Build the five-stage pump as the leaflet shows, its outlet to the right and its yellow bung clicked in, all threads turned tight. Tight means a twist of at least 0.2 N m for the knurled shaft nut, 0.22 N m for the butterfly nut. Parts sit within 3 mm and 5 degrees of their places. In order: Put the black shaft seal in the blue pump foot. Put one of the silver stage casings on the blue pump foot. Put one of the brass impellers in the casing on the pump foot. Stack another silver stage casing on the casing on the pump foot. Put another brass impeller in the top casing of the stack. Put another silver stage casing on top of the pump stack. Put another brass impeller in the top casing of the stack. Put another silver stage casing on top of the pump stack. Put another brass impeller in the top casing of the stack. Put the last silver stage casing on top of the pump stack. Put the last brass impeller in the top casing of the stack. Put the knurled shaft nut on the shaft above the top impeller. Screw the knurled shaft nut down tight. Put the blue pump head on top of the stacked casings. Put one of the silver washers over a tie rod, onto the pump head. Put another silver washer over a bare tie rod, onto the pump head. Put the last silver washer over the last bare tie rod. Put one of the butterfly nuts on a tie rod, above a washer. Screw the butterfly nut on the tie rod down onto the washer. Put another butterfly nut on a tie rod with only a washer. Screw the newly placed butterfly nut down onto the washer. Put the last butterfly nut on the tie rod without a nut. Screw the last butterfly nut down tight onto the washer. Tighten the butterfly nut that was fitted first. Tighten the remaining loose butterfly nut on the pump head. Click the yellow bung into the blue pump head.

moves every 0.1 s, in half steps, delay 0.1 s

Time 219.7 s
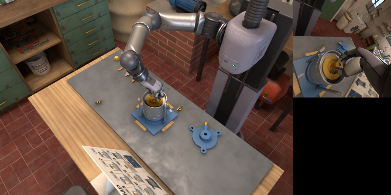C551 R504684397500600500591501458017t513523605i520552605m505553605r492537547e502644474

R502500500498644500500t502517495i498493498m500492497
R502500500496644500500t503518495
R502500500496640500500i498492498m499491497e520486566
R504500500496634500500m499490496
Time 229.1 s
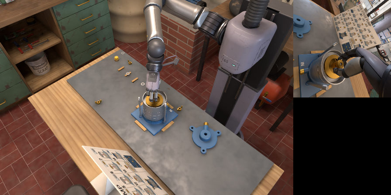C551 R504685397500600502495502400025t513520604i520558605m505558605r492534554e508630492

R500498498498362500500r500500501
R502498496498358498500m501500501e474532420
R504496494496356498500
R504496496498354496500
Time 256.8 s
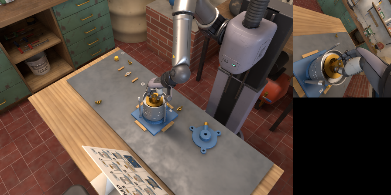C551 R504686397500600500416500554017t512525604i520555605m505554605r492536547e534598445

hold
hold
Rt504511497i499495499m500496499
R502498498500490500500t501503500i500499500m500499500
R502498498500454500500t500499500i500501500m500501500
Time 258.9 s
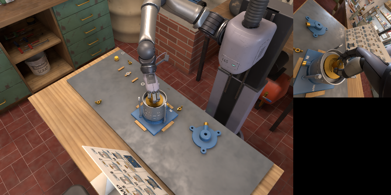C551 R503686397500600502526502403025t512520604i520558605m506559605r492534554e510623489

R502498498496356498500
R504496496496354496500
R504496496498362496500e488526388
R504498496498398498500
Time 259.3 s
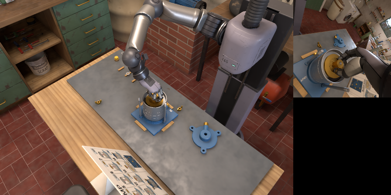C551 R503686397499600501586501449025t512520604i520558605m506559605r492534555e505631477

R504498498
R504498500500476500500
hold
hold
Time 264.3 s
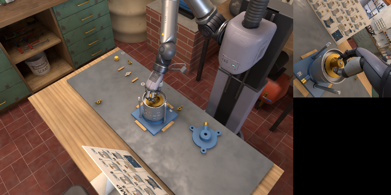C551 R504686397501600501448501414026t513521604i520559605m505560606r492534554e525600479

R498498500498440502500m500499499
hold
hold
R504498498500496500500
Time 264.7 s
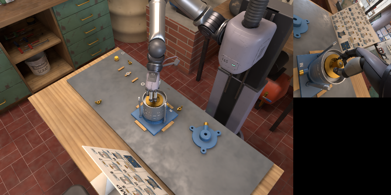C551 R504686397500600500477500403025t513521604i520559605m506559605r492534554e516611487

hold
hold
hold
hold
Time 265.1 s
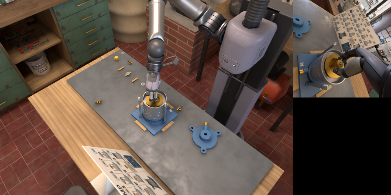C551 R504686397500600500478500402026t513521604i520559605m506559605r492534554e516612488

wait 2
Ri500499500r500500502
R502498500t500504500i500494500m500496500
Rr500500501
Rt500504500i499499500m500501500
Rt499504500m500502500
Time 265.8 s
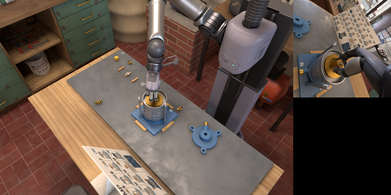C551 R504686397500600500478500402021t513523604i521556606m506557605r492534556e516612488

Rt500511497i498492498m500494498r500500499
R502498500502502500500t503525489i498482494m499485494r500500498
Rt504528486i498479492m499483493r500500497
R502498500500508500500t504528486
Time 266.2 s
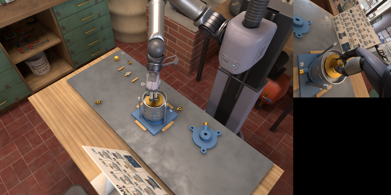C551 R504686397500600500478500402016t513527604i521555606m505556604r492534554e516612488

R502498500500530502500i496482493r500500498e536444466
R504498500500556502500t504527487i495484494m500486494r500500498
R504498500502578502500t504524489i495485495m500487495r500500498e558420434
R504498498500600500500t505525488r500500498e542448438
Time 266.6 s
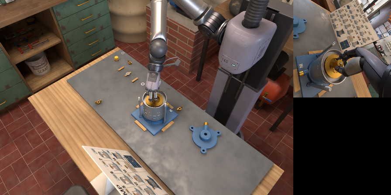C551 R504686397500600500466500406015t511527603i522553605m505556604r492534552e520606484

R502498498500618500500
R500498498498632502500t510522490i497487495r500500498
R500498498498638504500t510520492m499487495e540472388
R500498500500642504500t513519493i497490496r500501498
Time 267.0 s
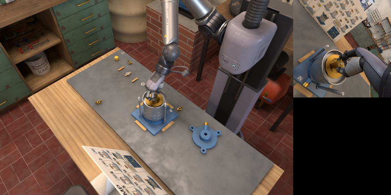C551 R505686396501600501421502439015t506527603i521552605m506557605r492534550e526598472

R498498502500642504500i498493498m498487495
R498498508502644502500t504518493i498494498m498484494
R502498512502638500500t497511496m498483493r500501499
R510500510500604500500i499495498m499489496
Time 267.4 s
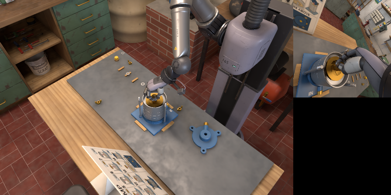C551 R503686395500600500401500511000t520540599i519545603m506554604r492535548e533596453

R514500508502562500500t494503500i500496499m499492498
Rt494500500i500497499m499493498r500501500
Rt494496502i500499500m499494498
Rt494494502i500500501m499495498
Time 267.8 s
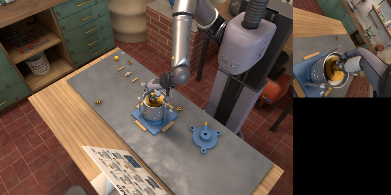C551 R502686395499600500415499552000t520540600i519546604m506555605r492536547e535598444

Rt493492503i500501501m499496499
Rt492490503i500502500m500497499r500499501
R510502496r500499502
R504502488t492489504i500501500r500499503
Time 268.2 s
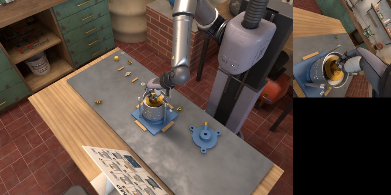C551 R502685395499600500416499554000t521539600i520548604m506555606r492535548e536598443

R504502486r500499503
Rr500499503
hold
R508502496500500498500t495492502m499498499r500500502
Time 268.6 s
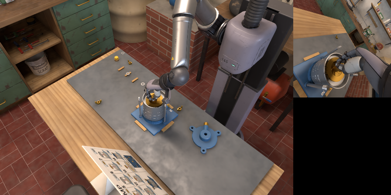C551 R502686394499600501416499554006t516533603i520549605m506555606r492534551e535599442

Ri500501500
Rt499498501i500503501m500496500r500500503
R506500498t500495501i500507501m500498500
Rt500492500i500509500m500502499
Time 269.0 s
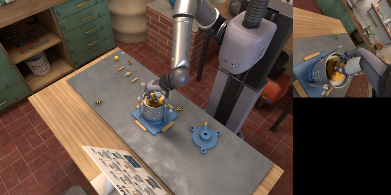C551 R502686394499600500416499554014t513527605i520551606m506556606r492534554e535599442

hold
Rm500502499
Rt500498500
hold
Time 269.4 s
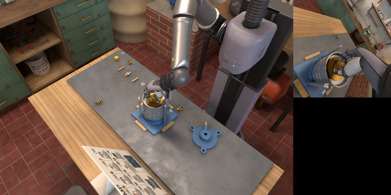C551 R503686393500600500416500554026t513520604i520558605m506559605r492534555e535599442

Rm499499499
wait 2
Rm500499500
R502498500500492500500
R504498504500460500500e494488532
R506498508500422500500
R508498512498394500500
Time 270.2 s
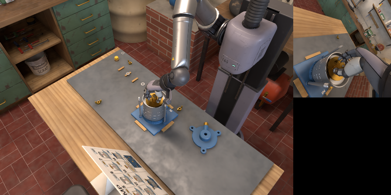C551 R503686393500600500411500545026t512520604i520558605m505559605r492534555e534598445

R510498516500380500500e480476602
R512498516500374498500e470488614
R512498516500372498500e462502622
R508498512500372498500e460516620
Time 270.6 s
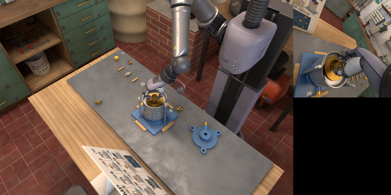C551 R503686396500600500400500491026t512520604i520558605m505558605r492534555e532595457

R506500508498380500500e460526608
R504500504498412502500e470524576
hold
hold
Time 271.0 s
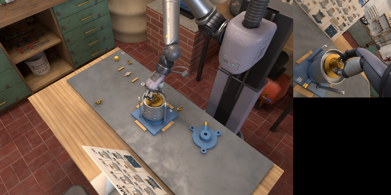C551 R504686397500600500429500430026t512520604i520559605m505558605r492534555e526598475

hold
R502498498500498500500
hold
Rm500500501
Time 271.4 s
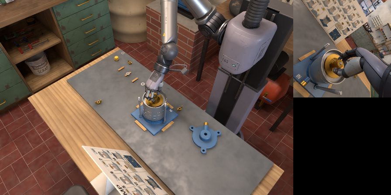C551 R504686397500600500432500426026t512520604i520559605m505559605r492534555e525598476

hold
Rt500504500i500497500m500497500
Rt500505500i500496500m500495500
R504498498502500500500i500498500m500494500
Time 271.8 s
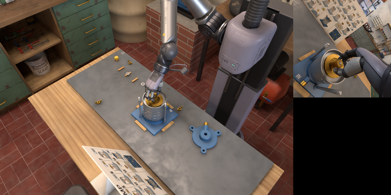C551 R504686397500600500432500426022t513522604i520558605m505557606r492534555e525598476

Rt500504500i500501500m501500500
Rt501505499i500497499m500496498
Rt502517494i499490497m500490495r500500498
R504498498500502500500t503527488i498484495m499484493
Rt504529486i498483494m499483492r500500498
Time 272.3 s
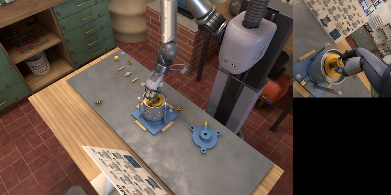C551 R504686397500600501432500426017t513526604i520556605m505556605r492534554e526598475

R504498498500510500500m499483492r500500498
R504498498500540500500r500500498
R504498498500578500500r500500498
R506498496500606500500r500500498
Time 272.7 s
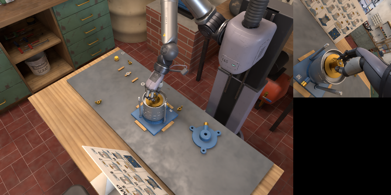C551 R504686397500600500425501434015t511527603i521555605m504555605r492534552e527597472

R506496494500620502500
R504496494500626502500t509526488i496485495m501485494r500500498e538492392
R502498496502628502500t510522490i497489496m501485494r500500498
R502498498502628502500t513524490i497490497m500484493e522518400
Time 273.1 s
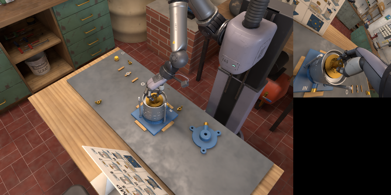C551 R504686396501600500402501483014t506528603i521552604m505556605r492534550e532594460

R504498500502620502500t515522491i497492498m498485494r500501498
R506498500502588502500t516521492i497493498
R506498498500552500500t517519493m499486494
Rt517516494m500490496r499501499
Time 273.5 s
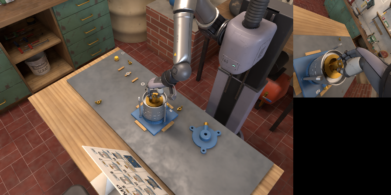C551 R504686397500600501411500546013t504528603i521554605m505554605r492535547e535597445

Rt516514495m500493497
Rt514513495m500495498
Rt514514495i497487496
Rt511511497i498490497m500497499
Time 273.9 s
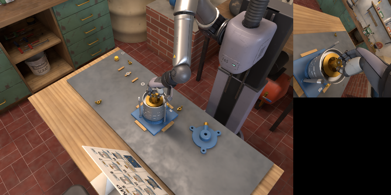C551 R505686397500600501416500555012t508529603i520556605m505551604r491536546e536598443

Rt504504499i499497499m500499499
Rt500499500i501501500m500501500
Rt500498500i500502500m500502500
Rt501496500i500503500m500503500
Rt501496500i500503500m500503500
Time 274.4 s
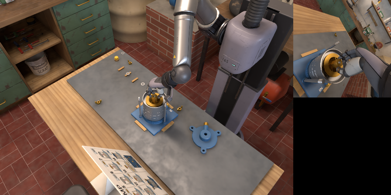C551 R505686397500600501416500555017t507527603i521559606m504554605r491536546e536598443

hold
Ri500501500
Ri500498500m501500499
Ri500498500m501499499
